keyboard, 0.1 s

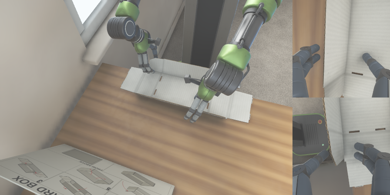R -40 670 589, 29 93 -21, -37 -9 -92, 55, tips 0 -36 145, 12 36 146, -12 35 147. L 106 671 372, -34 94 -10, 37 23 90, 93, tips 0 56 146, 12 -54 147, -12 -54 147. Base. Camera 704, -9 84 53, 99 10 0

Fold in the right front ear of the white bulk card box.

L> z6
